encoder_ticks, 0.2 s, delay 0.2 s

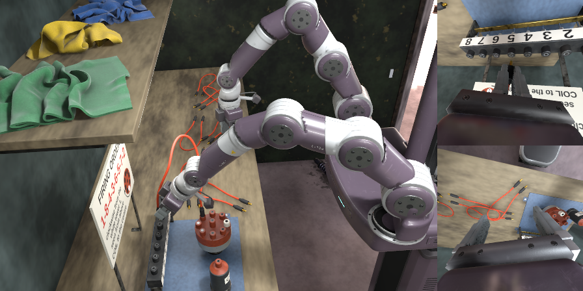R joints 10 28 -5 117 0 40 -31, 429 -256 1104, 0 0 -100, -35 94 0, 94. L joints -17 47 19 70 9 8 -12, 652 -1 1028, 55 -20 -81, 34 94 0, 14. Torso joints 815. Base. Camera 465 798 1831, 1 -81 -58, -100 4 -6
2166,2369,1986,3374,2049,2507,1698,94,1851,2584,2260,2845,2155,2144,1916,14,815,0,0,2048

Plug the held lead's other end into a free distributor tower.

2166,2369,1986,3374,2050,2507,1698,94,1851,2617,2254,2816,2153,2146,1918,0,815,0,0,2048
